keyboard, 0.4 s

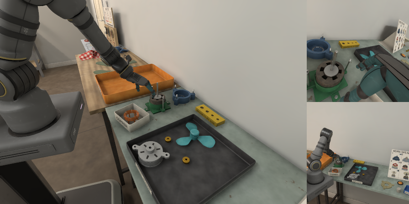R -45 349 616, 19 94 29, 84 0 -54, 73, tips 12 -4 105, 17 80 107, 4 83 106. Camera 467, -2 55 83, 100 3 0

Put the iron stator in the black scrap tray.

> d35 r6 w31 q20
